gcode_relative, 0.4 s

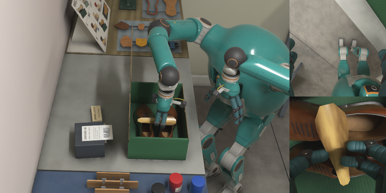R 579 2 87, 1 -9 -100, 77 64 -5, 19, tips 0 -21 130, 12 20 132, -12 11 129. L 434 175 188, 0 0 -100, 0 -100 0, 126, tips 0 75 145, 12 -74 147, -12 -74 147. Base. Camera 1445 761 1231, -53 -52 -67, -73 68 5

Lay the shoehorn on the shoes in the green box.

T1 G91 G1 X0.0 Y0.1 Z1.9 A0.0 B0.0 C0.0 S26.7
T1 M100 (thumb) 0.0 -6.6 0.3
T1 M100 (index) 0.0 11.1 3.4
T1 M100 (middle) 0.0 4.7 -0.1
